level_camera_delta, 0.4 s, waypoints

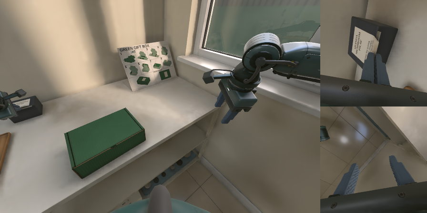R 210 280 317, 0 98 21, -2 -21 98, 60. L -697 382 462, -43 66 62, 38 75 -54, 2. Base. Head 0 39. Camera 479, 0 63 78, 100 0 0

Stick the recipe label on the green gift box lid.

R499501501500500500500 L499503502499500500498 B500500500 E500500
